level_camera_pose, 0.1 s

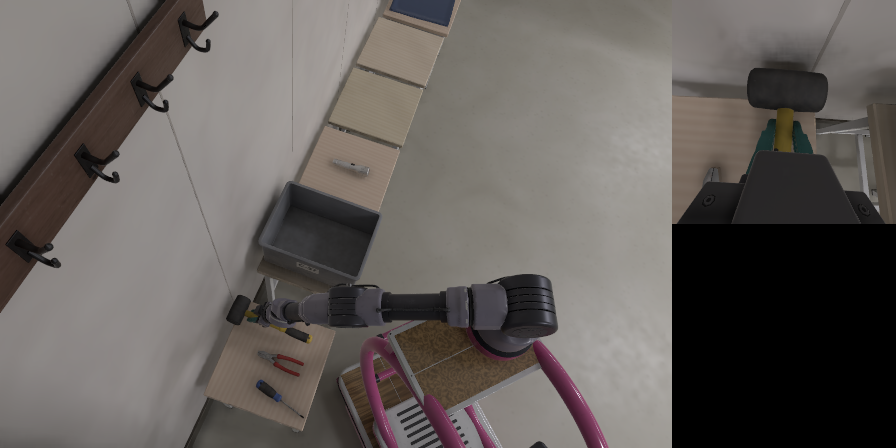R -172 1781 517, -51 84 19, 36 0 93, 23. Camera 2287, 7 89 45, 100 -8 0
R457945379449584519536500593023

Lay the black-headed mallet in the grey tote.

R457931379449584519536500593001
